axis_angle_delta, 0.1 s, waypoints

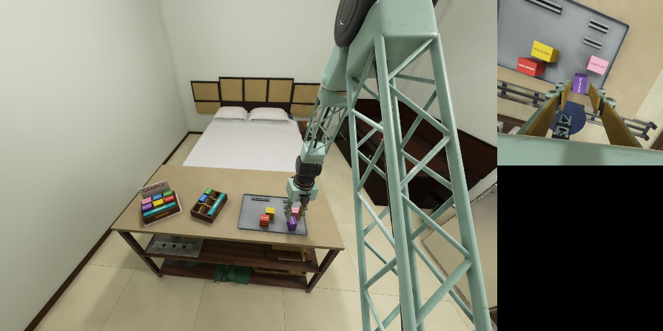R 616 20 912, 0 0 -100, 18 -98 0, 49. Camera 66 217 1665, 79 7 -61, 8 -100 0

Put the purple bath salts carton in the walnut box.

position: 0.1 0.0 0.0; rotation: 0.25 -0.29 -0.92 0.4
